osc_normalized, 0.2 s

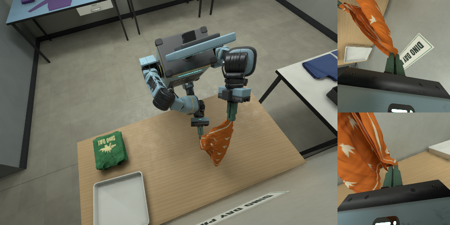R 567 -77 203, 94 -29 -15, -29 -96 1, 2. L 643 -24 566, 65 -24 -72, 75 31 58, 3. Base. Camera 848 -309 1131, -48 9 -87, 31 95 -7

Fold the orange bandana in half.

[-0.034, -0.031, 0.013, 0.012, 0.006, 0.141, 1.00, -0.022, 0.011, -0.013, 0.007, 0.006, -0.012, 0.91, 0.000, 0.000, 0.000]
